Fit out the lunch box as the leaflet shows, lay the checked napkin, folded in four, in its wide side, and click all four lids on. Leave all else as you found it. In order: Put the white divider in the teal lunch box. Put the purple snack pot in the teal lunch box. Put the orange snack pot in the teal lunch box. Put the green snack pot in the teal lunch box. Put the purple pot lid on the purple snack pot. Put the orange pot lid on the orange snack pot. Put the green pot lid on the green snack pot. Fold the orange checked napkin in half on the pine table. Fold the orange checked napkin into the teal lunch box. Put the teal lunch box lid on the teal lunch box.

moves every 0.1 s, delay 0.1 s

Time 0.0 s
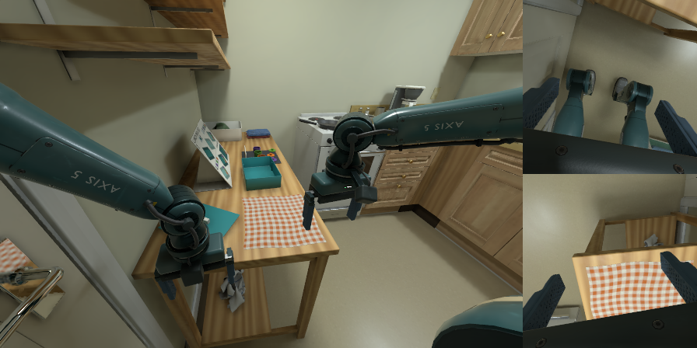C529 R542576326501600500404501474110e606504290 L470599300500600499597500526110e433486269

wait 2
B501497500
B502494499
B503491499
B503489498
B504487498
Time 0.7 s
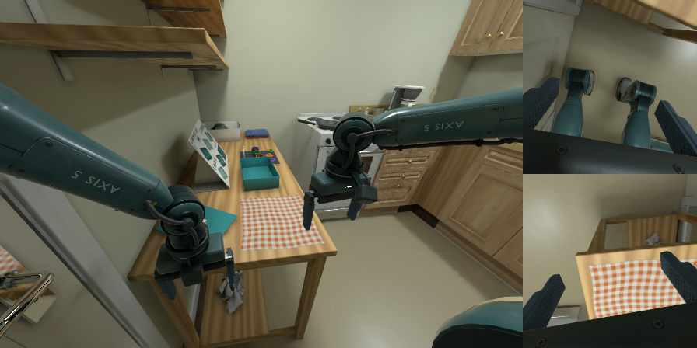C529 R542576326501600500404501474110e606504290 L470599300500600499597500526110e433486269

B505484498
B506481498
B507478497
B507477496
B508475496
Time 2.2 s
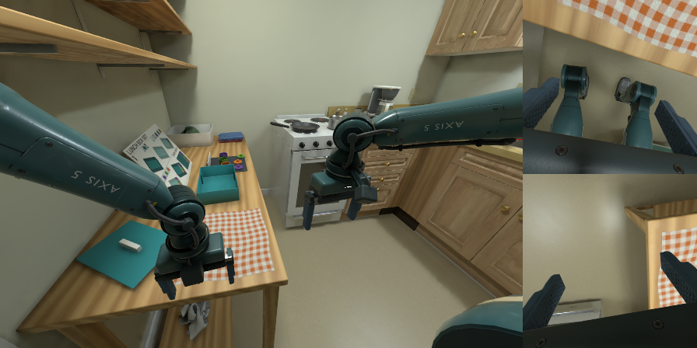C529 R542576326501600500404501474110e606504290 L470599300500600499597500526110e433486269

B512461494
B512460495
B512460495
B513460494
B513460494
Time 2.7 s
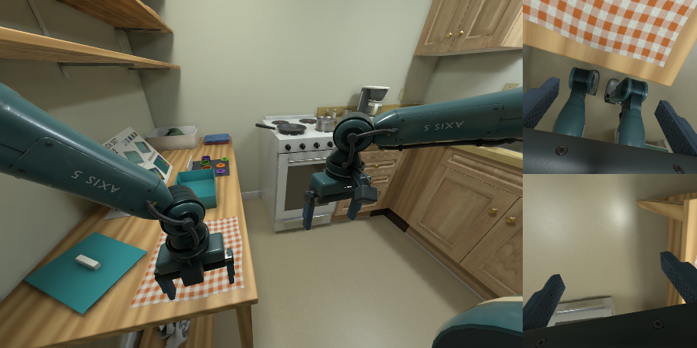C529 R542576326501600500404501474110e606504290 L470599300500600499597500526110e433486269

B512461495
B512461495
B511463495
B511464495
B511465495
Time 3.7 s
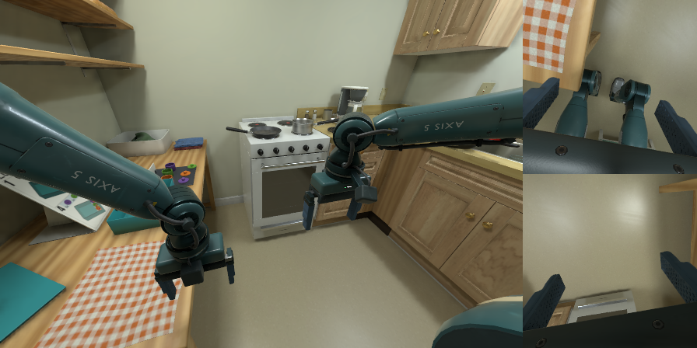C530 R542576326501600500404500474110e606504290 L470599300500600499597500526110e433486269

B508476497
B507478497
B506480497
B505483498
B505486498
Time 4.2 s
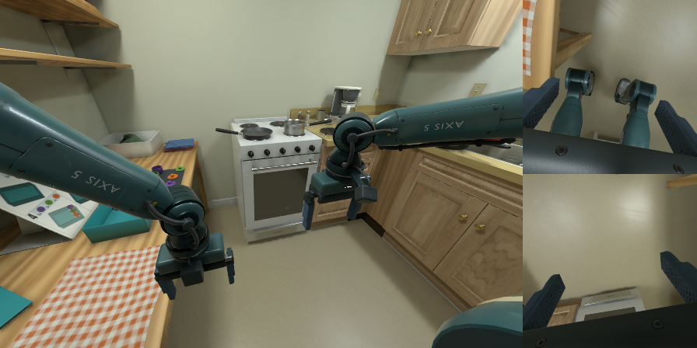C530 R542576326501600500404500474110e606504290 L470599300500600499597500526110e433486269

B504488498
B503491499
B502494499
B501496499
B501498501
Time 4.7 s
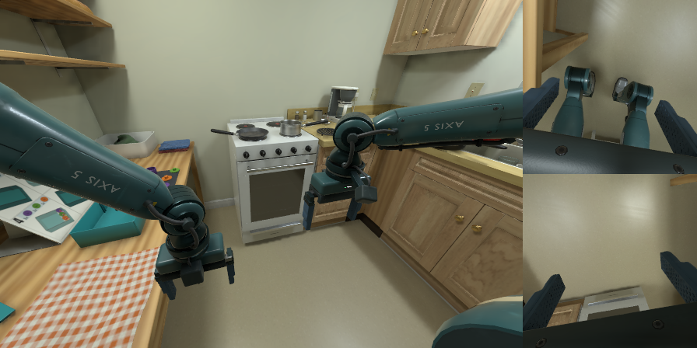C529 R542576326501600500404501474110e606504290 L470599300500600499597500526110e433486269

B504497506
B508493513
B514487521
B519482528
B524479534
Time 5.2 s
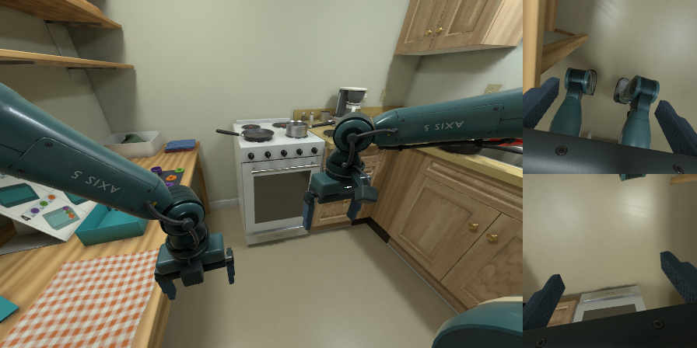C529 R542576326501600500404501474110e606504290 L470599300500600499597500526110e433486269

B528476540
B532473546
B536470551
B539468555
B541466558
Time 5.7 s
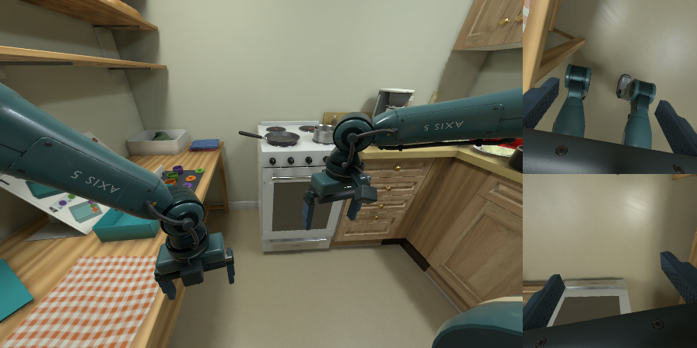C529 R542576326501600500404501474110e606504290 L470599300500600499597500526110e433486269

B542466559
B542465560
B543465561
B542465560
B540467558
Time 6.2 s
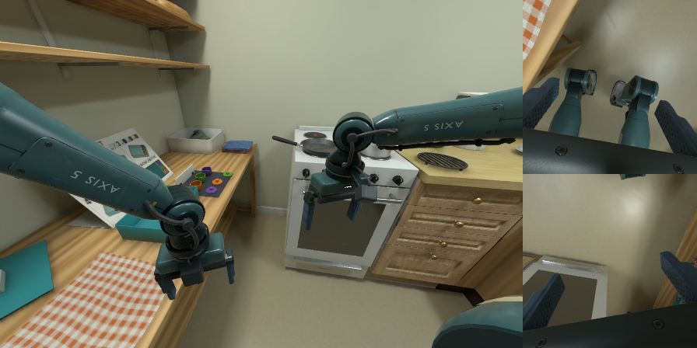C530 R542576326501600500404501474110e606503290 L470599300500600499597500526110e433486269

B538468555
B535470551
B532473546
B528476540
B525479535
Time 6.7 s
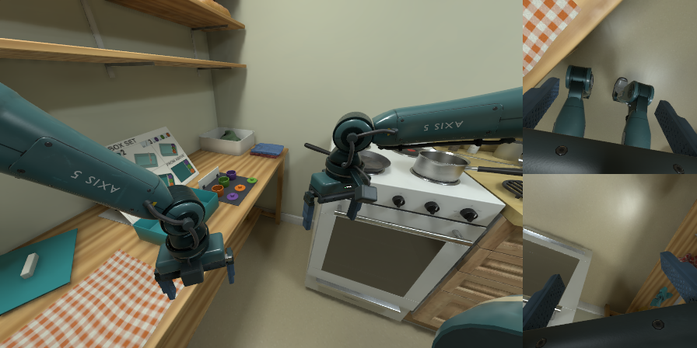C530 R542576326501600500404501474110e606503290 L470599300500600499597500526110e433486269

B520483529
B514487522
B509492514
B504496506
B503498505
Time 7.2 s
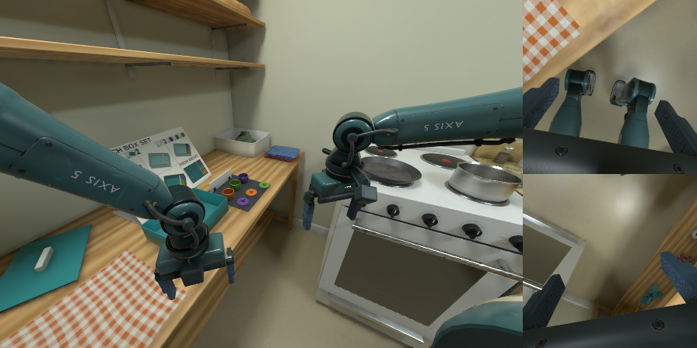C530 R542576326501600500404501474110e606503290 L470599300500600499597500526110e433486268

B507495514
B515490526
B522486538
B528483549
B533480558
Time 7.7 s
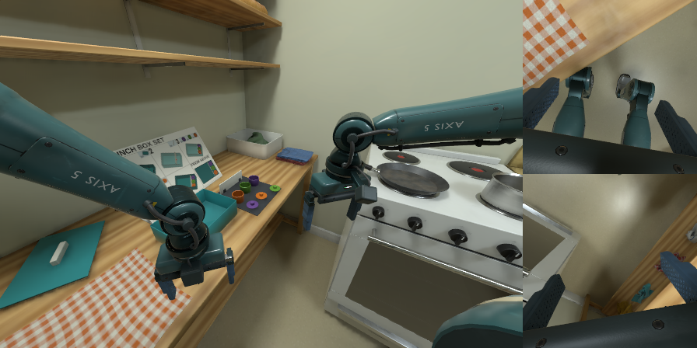C529 R542576326501600500404501474110e606504290 L470599300500600499597500526110e433486269

B538477566
B541475571
B543475575
B544475576
B544474577
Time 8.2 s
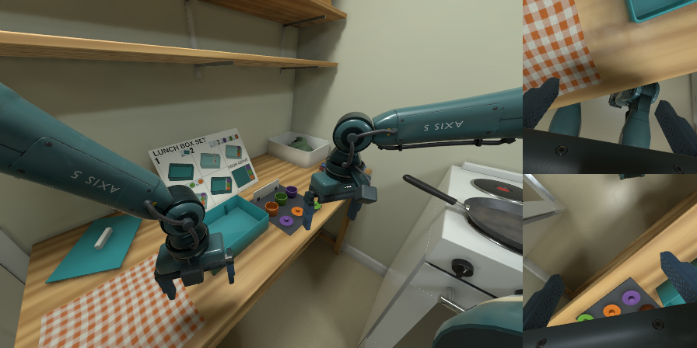C529 R542576326501600500404501474110e606503290 L470599300500600499597500526110e433486269

B543474576
B540476571
B537478565
B533480559
B528483549
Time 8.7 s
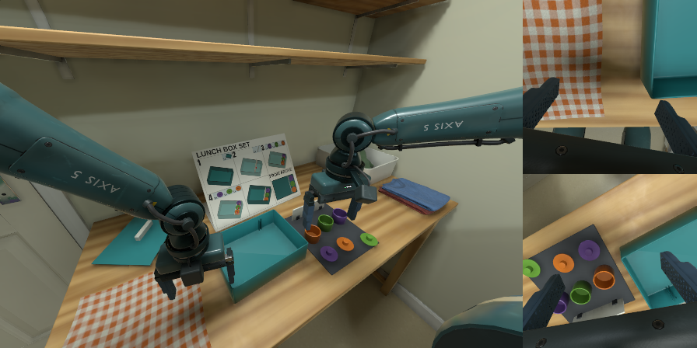C530 R542576326501600500404501474110e606503290 L470599300500600499597500526110e433486268

B522487539
B516490528
B509494516
hold
hold
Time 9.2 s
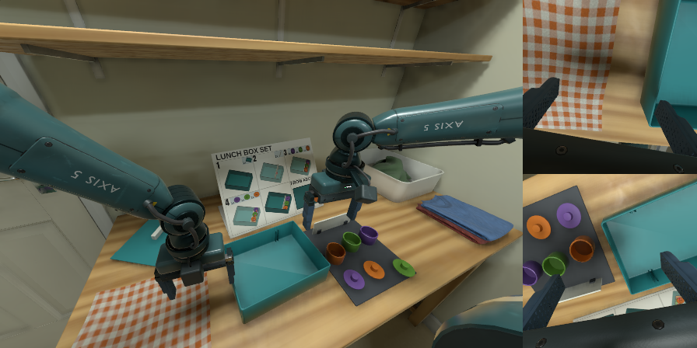C530 R542576326501600500404501474110e606503290 L470599300500600499597500526110e433486268

R500499499500500500460 L495485497500499500460 B500500500
R500500500500500500460 L488472495500496500460e476489481
R500500500500500500460 L476476492500483500460e463494478
R500500500500500500460 L466487487500470500460e455501479
R500500500500500500460 L457495483500463500460e449507476
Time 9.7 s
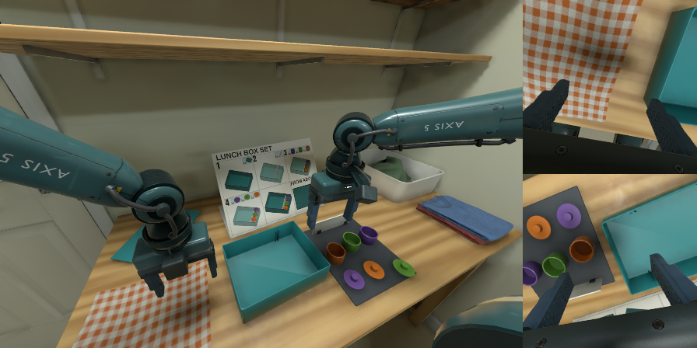C529 R542576326501600500404500474080e606504290 L460590297500600499587500549080e419484260

R499500500500500500460 L452498482500461500462e445511472
R499500500500500500460 L450500481500461500500e444518468
L450501481500461500500e443525462
L450501481500461500500e444533456
L450500481500461500500e449540452
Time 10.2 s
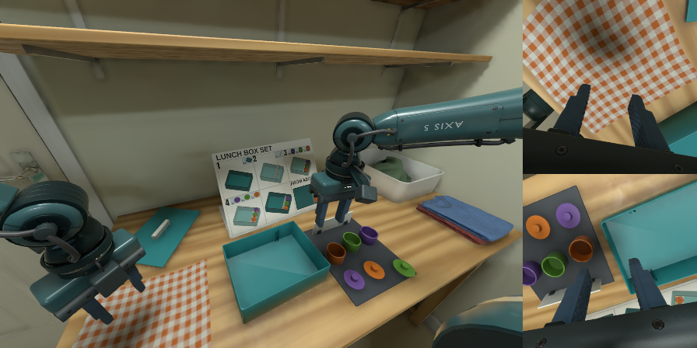C529 R542576326500600500404500474035e606504290 L434589286501600500533500594042e388495240

L453500482500463501500e456545452
L458501484499467501500e465547456
L465501487499473501500e475544463
L472500490500479501500e484538471
L481500493500486501500e491527481
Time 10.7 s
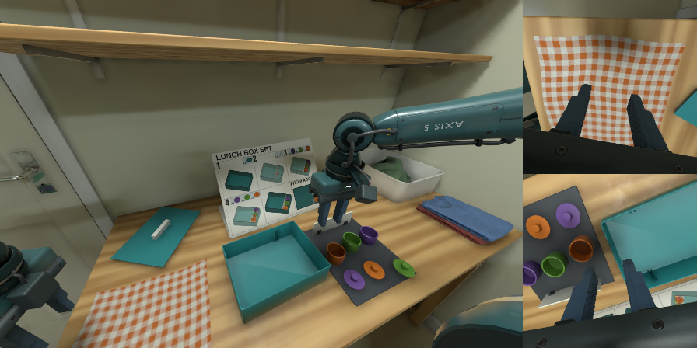C529 R542576326500600500404500474031e606504290 L414590278501600501478500597042e371519218

L488500495499491501500e495516489
L493500498499495501500
L498500500
L500500500500500500500
hold
hold
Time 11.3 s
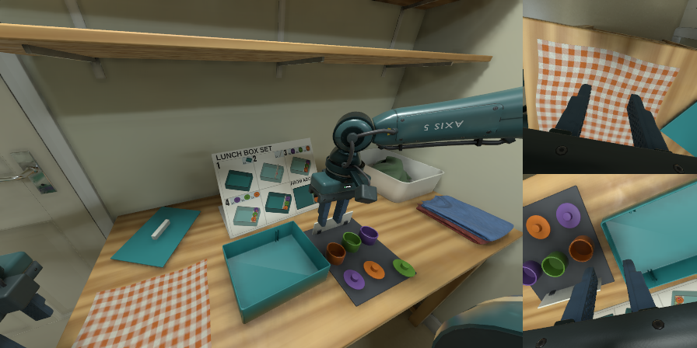C529 R542576326501600500404500474031e606503290 L410590277500600500469500595042e370524215

R501500501
R504499502501502500500
R508497504501505500500
R511495506501507500500
R515494508502509500500e508500490
R519494509503510501500e510500487
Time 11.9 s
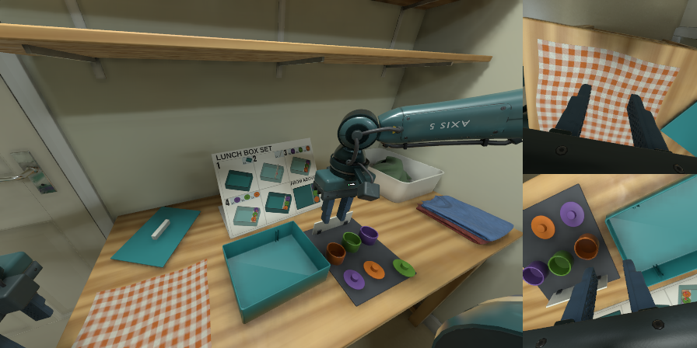C529 R546575328501600501402501481031e609504287 L410590277500600500469500595042e370524215

R522492510503512501500e513503485
R525492510503515501500e514506485
R528493509502517502500e515508483
R529493509502517503500e516510482
R531494508502518503500e516513482
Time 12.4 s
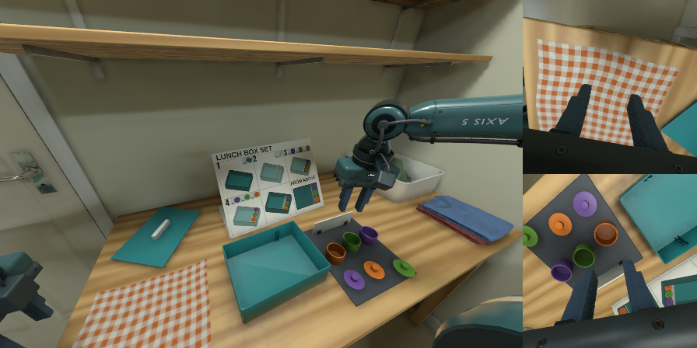C529 R559571333498600506400498508031e617508278 L410590277500600500469500595042e370524215

R532496507502520503500e516515482
R531499505501520505500e516518483
R530501504500520506500e516522484
R527504504499520506500e514525487
R524508503498519506500e512527490
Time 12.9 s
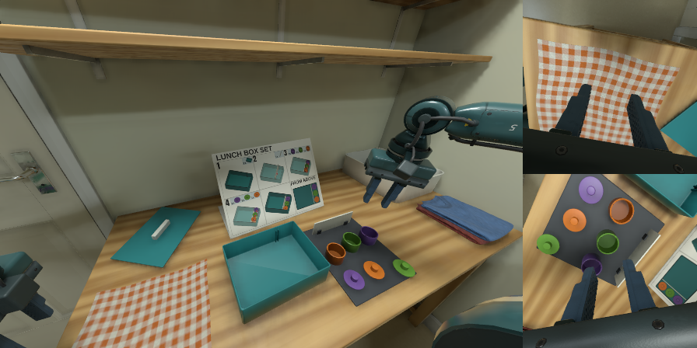C529 R576570336492599510411488543031e626520269 L410590277500600500469500595042e370524215

R519511503497518507500e510529494
R514513503496517508500e508531497
R509515504495516508500e505530501
R503516505495514507500e503531505
R497516506494513506500e500531510
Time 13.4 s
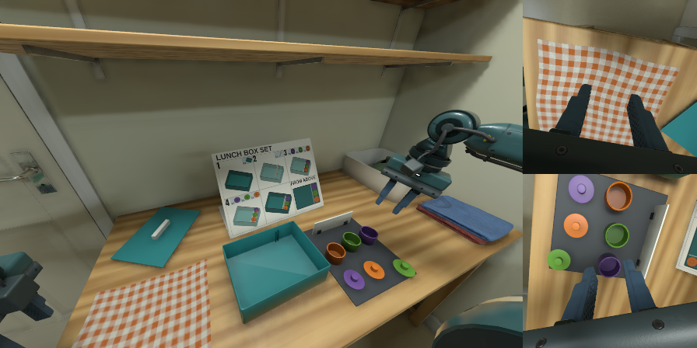C529 R584576338481598508432481571031e630536269 L410590277500600500469500595042e370524215

R491515508494511506500e497531515
R487514509494509505500e494528519
R483512511494507503500e492522521
R479509512494506502500e488519525
R477506512495505501500e487514525
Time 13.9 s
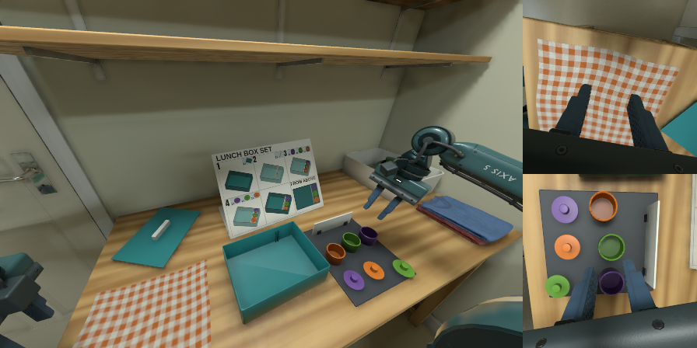C529 R578584343473596501447484584031e625550279 L410590277500600500469500595042e370524215

R475504511495503499500e485510526
R475500512496502497500e483504528
R475497512497502496500e483500526
R477495512498503495500e482497526
R478493511499502494500e483494523
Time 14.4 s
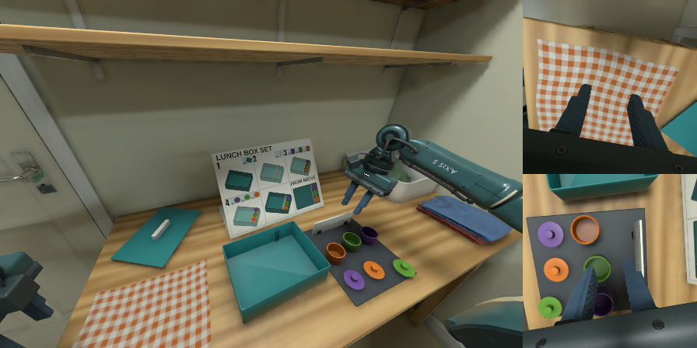C529 R564585349477597495452493588031e616552294 L410590277500600500469500595042e370524215

R480491510500502494500e484491520
R482489509501502493500e484488519
R485489509501502493500e484487518
R487489508501502493500e485490515
R489489507502502494500e488488512
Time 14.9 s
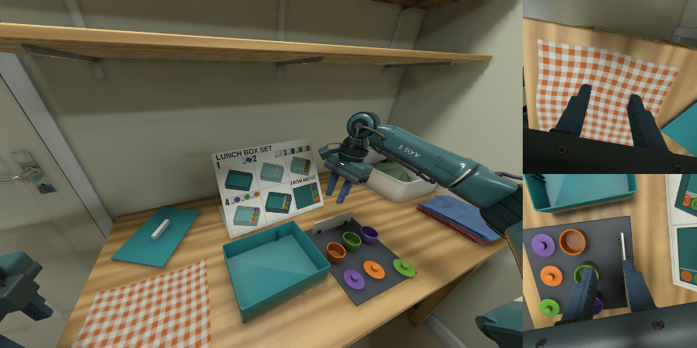C530 R555579355489599496455499589031e607546304 L410589277500600500469500595042e370524215

R491490506502502495500e489488510
R493491505502501495500e491491508
R495492504502501495500e492491506
R496494503501501496500e494493504
R498496502501501498500e497495502
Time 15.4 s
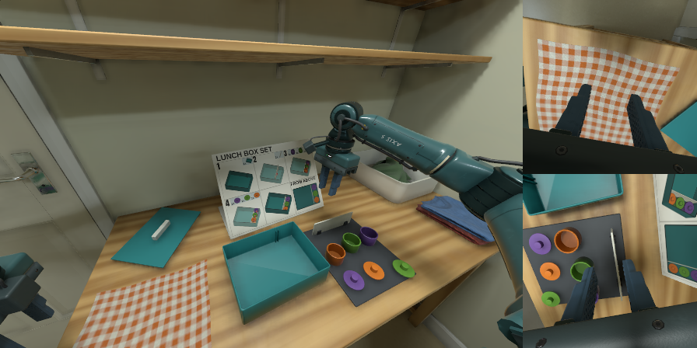C529 R551575357499600499458500591031e603542308 L410591277500600500469500595042e370524215

hold
hold
R500500500
hold
hold
R507512503500501500500
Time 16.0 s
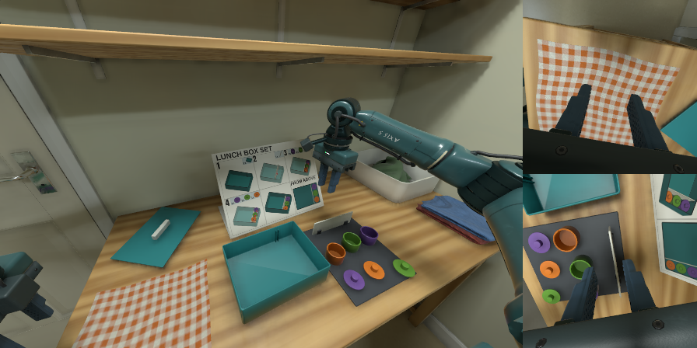C529 R550574358500600500458500591031e602540308 L410590277500600500469500595042e370524215

R514524507500502500500
R521534510500503500500
R523538510500503500500
R523539510500502500500
R521537509500502500500
